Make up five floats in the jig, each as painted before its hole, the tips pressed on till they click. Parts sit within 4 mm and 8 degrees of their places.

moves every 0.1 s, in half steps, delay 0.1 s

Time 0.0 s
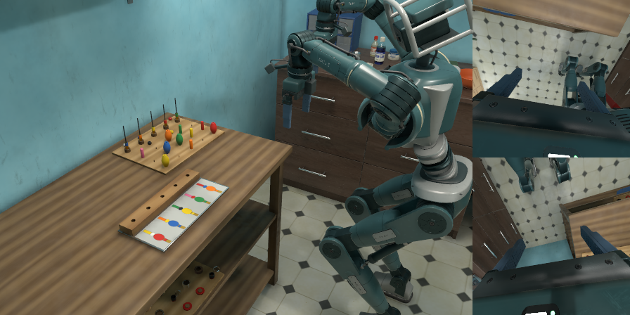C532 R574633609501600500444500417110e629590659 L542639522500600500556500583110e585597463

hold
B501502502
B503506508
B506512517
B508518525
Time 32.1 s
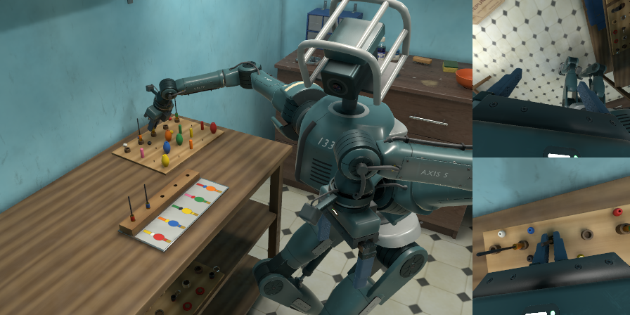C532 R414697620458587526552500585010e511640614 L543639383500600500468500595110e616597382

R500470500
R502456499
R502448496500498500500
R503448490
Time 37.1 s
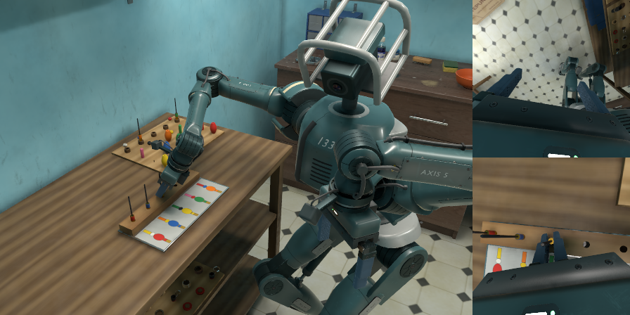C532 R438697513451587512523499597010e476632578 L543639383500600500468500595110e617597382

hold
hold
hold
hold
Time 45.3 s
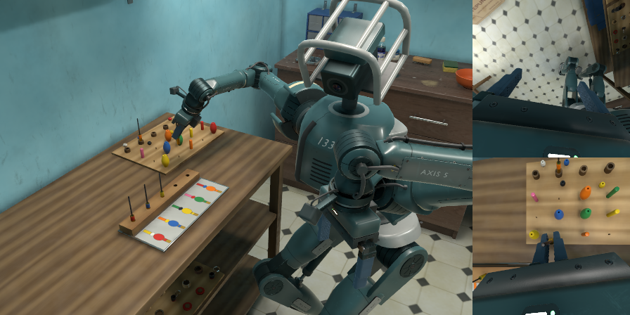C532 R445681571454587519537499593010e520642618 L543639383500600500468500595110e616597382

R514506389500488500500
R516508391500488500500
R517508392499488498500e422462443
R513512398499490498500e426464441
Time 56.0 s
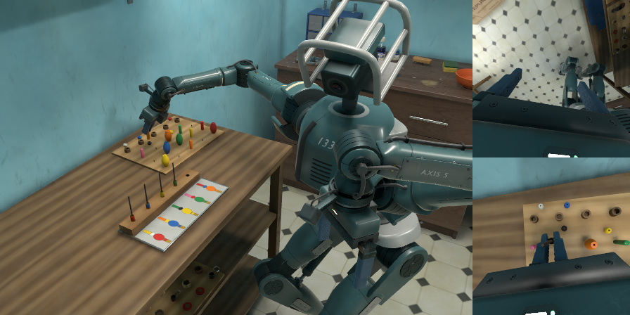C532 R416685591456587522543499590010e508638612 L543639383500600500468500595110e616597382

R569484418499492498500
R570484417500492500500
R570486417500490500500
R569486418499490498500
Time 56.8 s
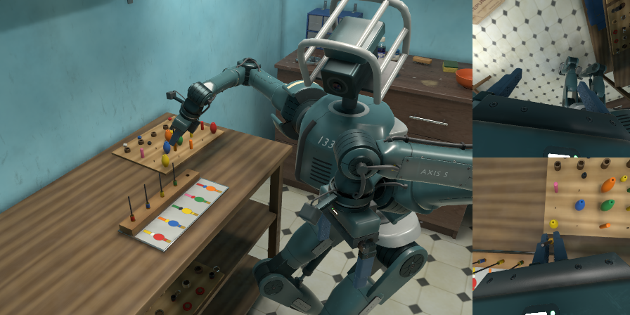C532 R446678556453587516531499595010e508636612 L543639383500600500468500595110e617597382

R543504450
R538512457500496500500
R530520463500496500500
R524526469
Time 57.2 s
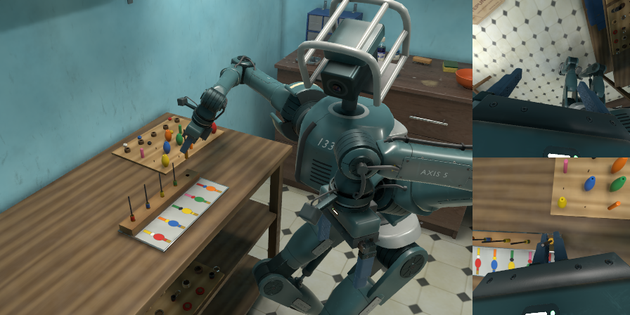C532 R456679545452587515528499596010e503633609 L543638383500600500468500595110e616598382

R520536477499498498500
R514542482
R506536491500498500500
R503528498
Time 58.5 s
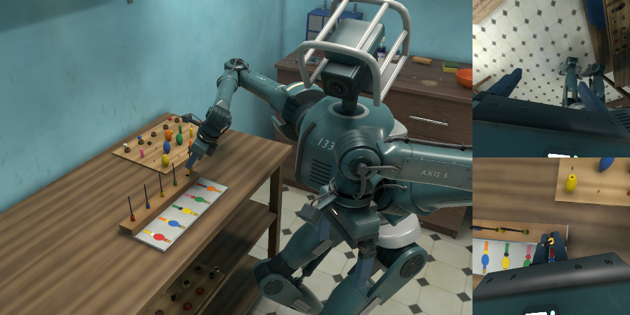C532 R457690540453587513526499597010e499635606 L543639383500600500468500595110e616598382

R485506504
R492506503
R498508501
R500512500
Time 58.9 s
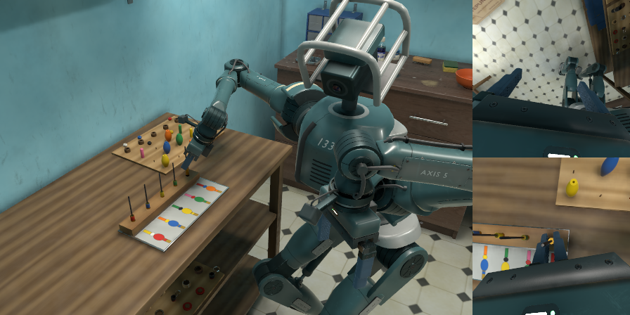C532 R455691541452587513526499597010e499635606 L543639383500600500468500595110e616598382

R500518500
R500522500
R500524500
R500520500
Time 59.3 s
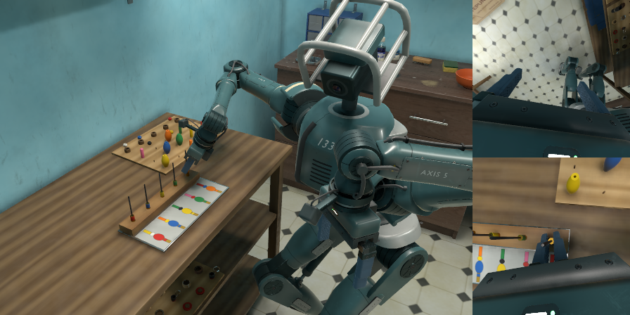C532 R455695541452587513526499597010e498636606 L543639383500600500468500595110e616598382

R500512500
hold
hold
R500500500500500500515
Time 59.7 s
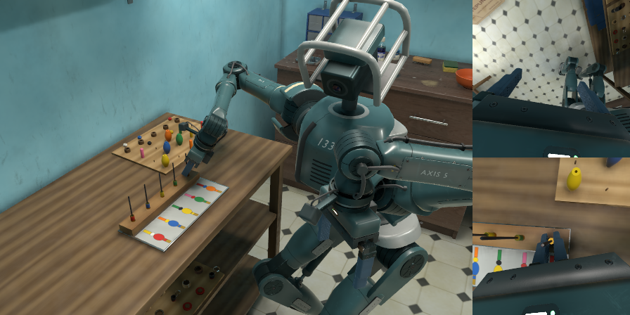C532 R455697541452587513526499597010e498637606 L543639383500600500468500595110e616598382

hold
hold
hold
hold
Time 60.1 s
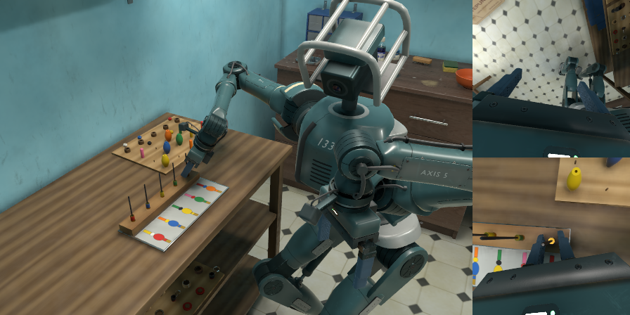C532 R455697541452587513526499597025e498637606 L543639383500600500468500595110e616598382

hold
hold
hold
R508486497500500500516
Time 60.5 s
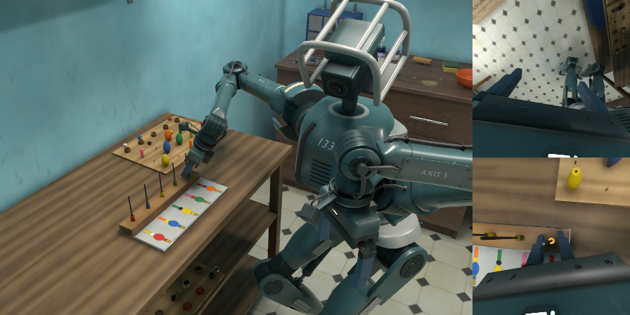C532 R455697541452587513526499597025e498637606 L543639383500600500468500595110e616598382

R516470495500502500500e501484502
R526454495500508500500
R533444498500514500500
R534444505500518500500
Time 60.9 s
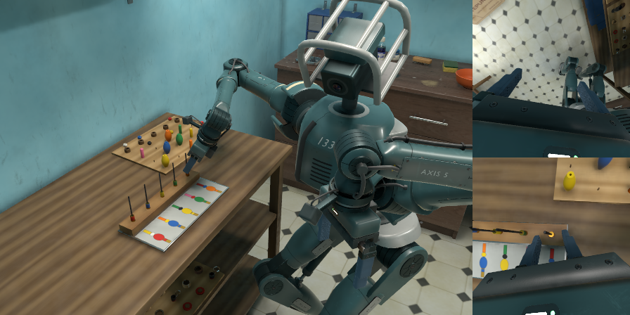C532 R459690540453587515529499596041e498634605 L543639383500600500468500595110e616597382

R533450510500520500500
R529456516502518499500
R527462522502518499500
R523470530500520500500
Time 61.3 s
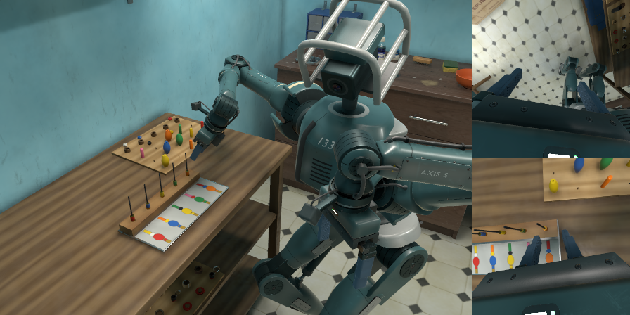C532 R466679542455587522542499591041e498631605 L543639383500600500468500595110e616597382

R518478537500520500500
R512486543500520497500
R510492550500522497500
R509502558500526500500
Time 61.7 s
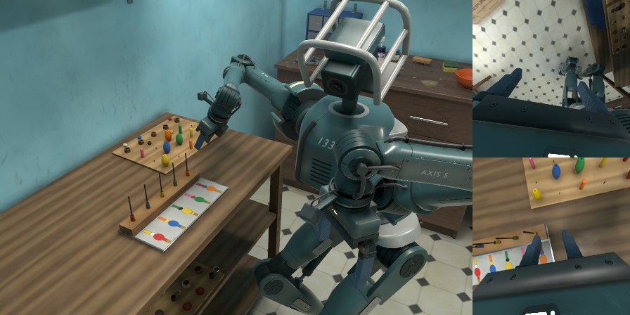C532 R469675551460587528555499583041e503632609 L543639383500600500468500595110e616597382

R509510566501528502500
R510516573501532502500
R508518577500536500500
R507520580500538500500
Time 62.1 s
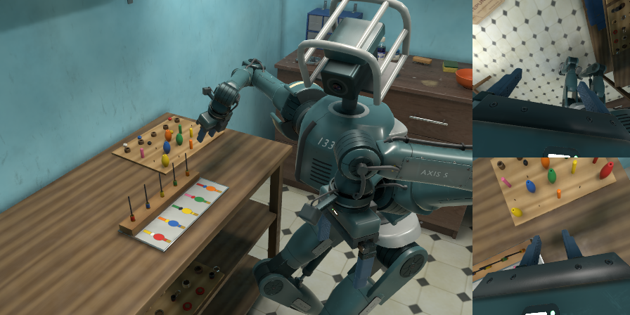C532 R471677565466587536572499569041e513638615 L543639383500600500468500595110e616597382

R506520581502538499500
R506520581502538499500
R506520581500538500500e547530510
R507520582501538502500
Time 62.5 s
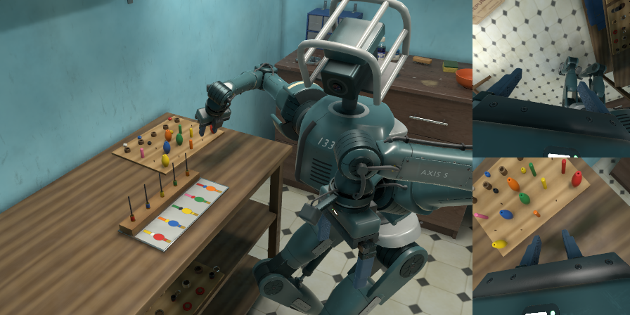C532 R472681583478587544589499546041e525644619 L543639383500600500468500595110e616597382

R505520584501538502500
R506522591500538500500e549494508
R506524595500536500500e548482507
R506524595502532499500e539476506
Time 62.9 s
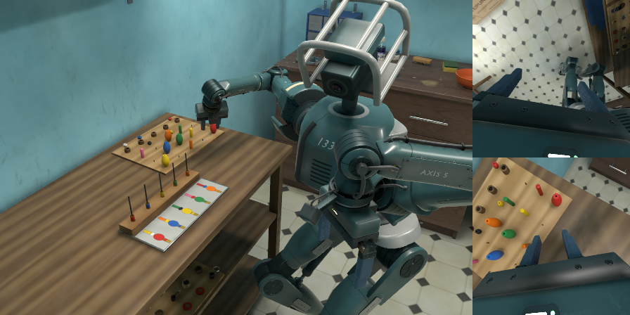C532 R474687604493587549599499516041e538647622 L543638383500600500468500595110e616597382

R506522588502528499500
R504514562501518502500
R502508536501508502500
R501504514500502500500
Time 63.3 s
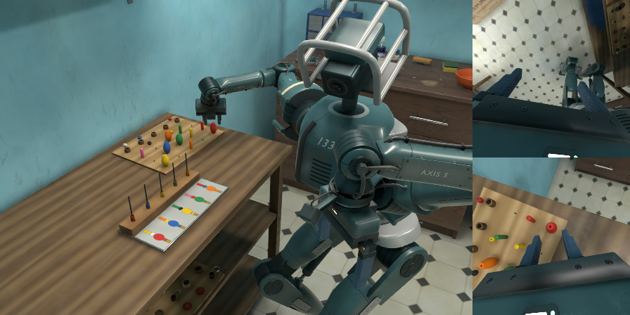C532 R475690618500587550600499501041e542645622 L543639383500600500468500595110e616598382

hold
hold
R499500498
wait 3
R499512506
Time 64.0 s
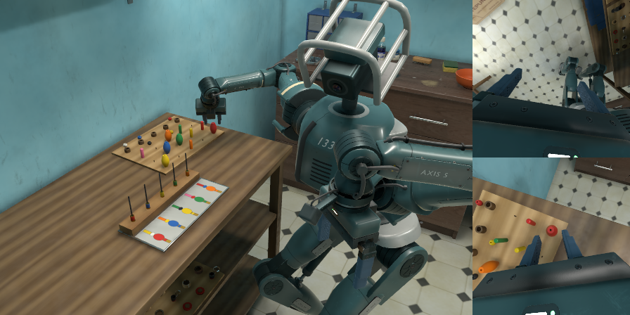C532 R475691619501587550600499501041e543645622 L543639383500600500468500595110e616598382

R500526513
R502538519
R501540522
R500530517
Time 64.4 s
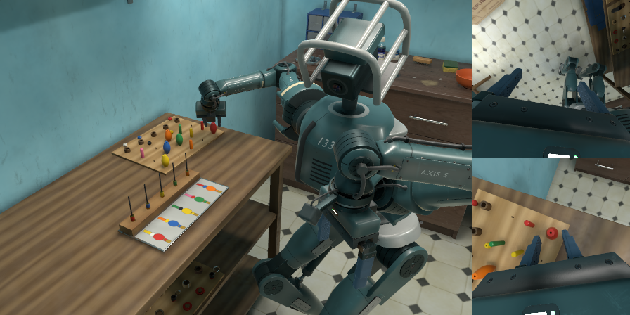C532 R475695621501587550600498501041e544644622 L543639383500600500468500595110e616598382

R500516510
R500506503
R501502502
hold
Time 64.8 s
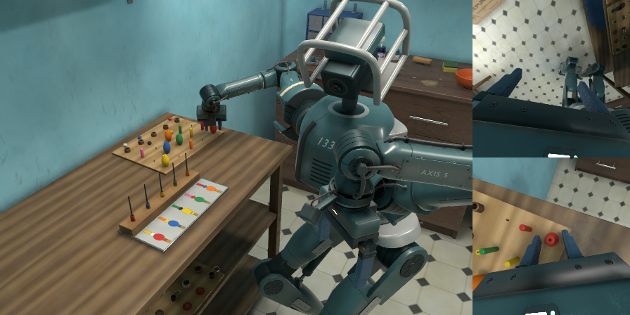C532 R475700624501587550600498501041e545644622 L543639383500600500468500595110e616598382

R500500500500500500460
R499500498500500500460
R500500500500500500463
R500500500
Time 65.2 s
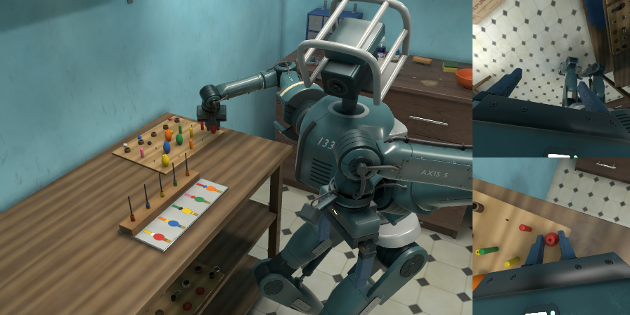C532 R475700624501587550600499501027e545644622 L543639383500600500468500595110e616598382

hold
hold
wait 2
R500484500
R500468500
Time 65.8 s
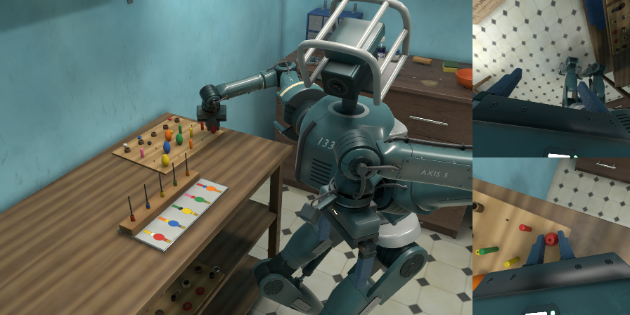C532 R475700624501587550600498501026e545644622 L543639383500600500468500595110e616598382

R498456494500498500500e503506500
R495454484500494500500e494508499
R488454467500490500500
R483458450500488500500
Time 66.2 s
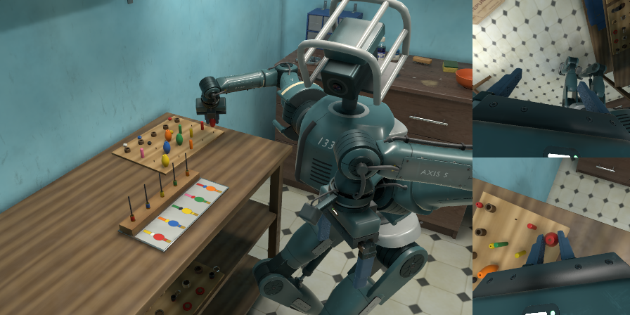C532 R474690621499587550600499504026e545645622 L543639383500600500468500595110e616597382

R478466434500486500500
R473470420500484500500
R467474410500480500500
R466480401500476500500
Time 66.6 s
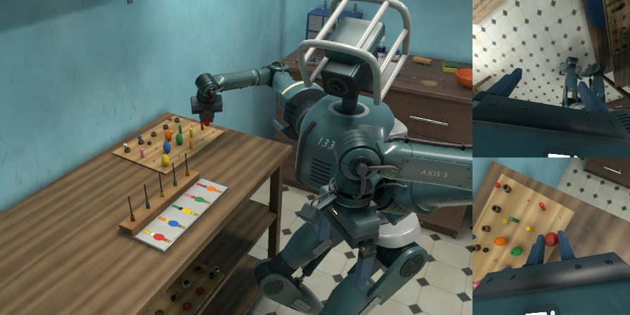C532 R469683606493587549599499516026e536644622 L543639383500600500468500595110e616597382

R465482396500474500500
R464482395500472500500
R464482395500470500500
R464482395499468498500
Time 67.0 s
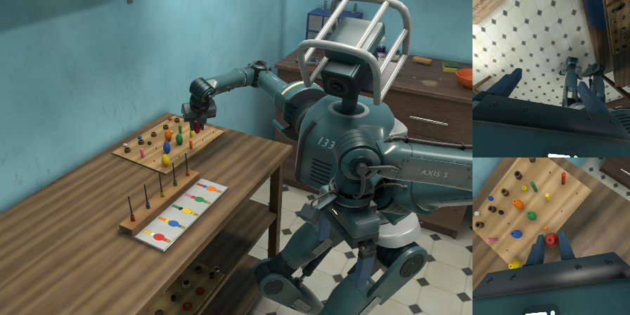C532 R461679584483586547594499535026e519641617 L543639383500600500468500595110e616597382

R464482395497468500500
R462482396498468501500e425480454
R464482395498466501500e428472444
R464482395500466500500e431476442
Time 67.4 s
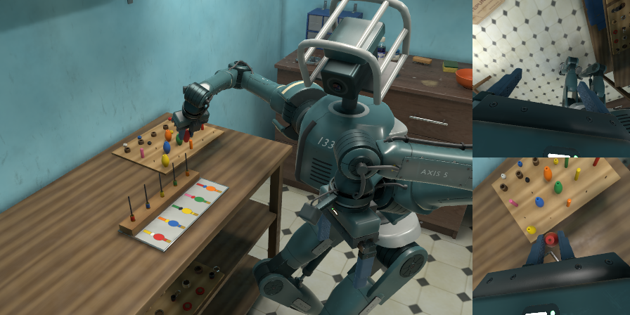C532 R453675561473587541582499557026e501638608 L543638383500600500468500595110e617597382

R464480395500466500500e435480436
R462482393498466501500e442468433
R464482395498466501500e452456433
R464480392498468501500e457454430
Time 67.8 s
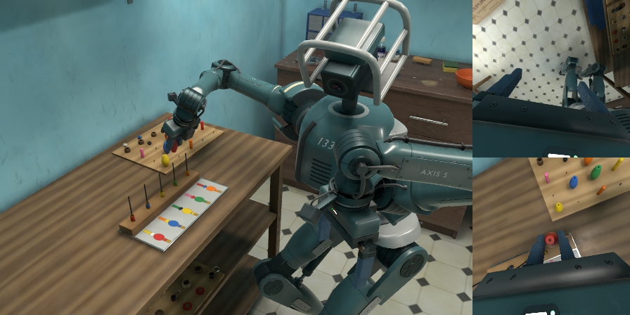C532 R445671538463587533566499575026e487632594 L543639383500600500468500595110e616598382

R462480393498468501500e460468427
R464480395500470500500e464478425
R465480394500470500500
R466482395498472501500
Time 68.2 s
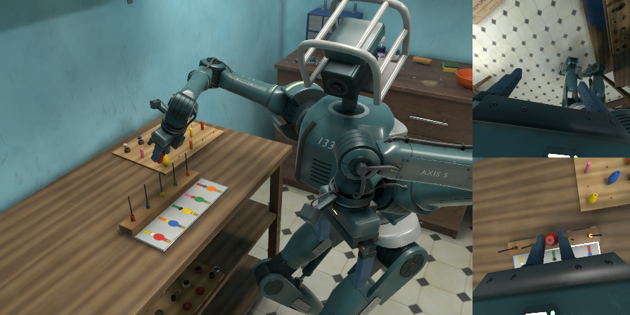C532 R438667515457587524547499588026e478624578 L543639383500600500468500595110e616598382

R464486399498476501500
R465490404498478501500
R471498414498482501500
R478508431498486501500
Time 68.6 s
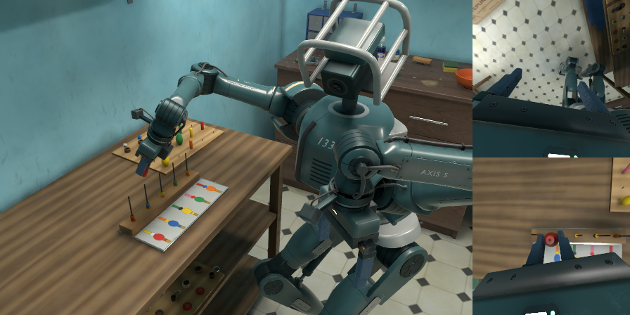C532 R430664494453587516531499595026e472622560 L543639383500600500468500595110e616597382

R482520449498490501500
R487528462500492500500
R493528480500494500500
R497524492
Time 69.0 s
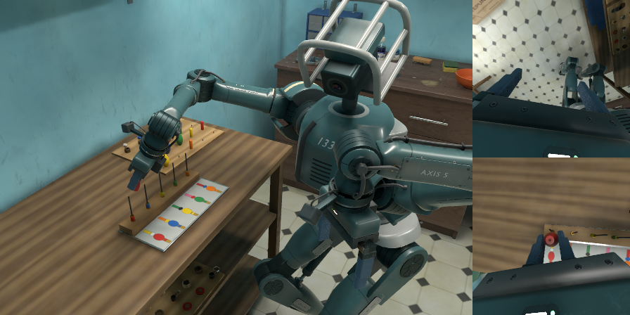C532 R427669483452587512524500597026e470624550 L543639383500600500468500595110e616597382

R499514498
hold
hold
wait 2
R490500503
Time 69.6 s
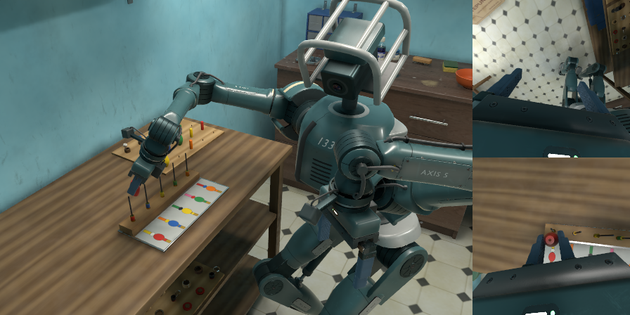C532 R427671483452587511523500597026e470625550 L543639383500600500468500595110e616598382

R476500505
R473504508
R478506504
R485506504
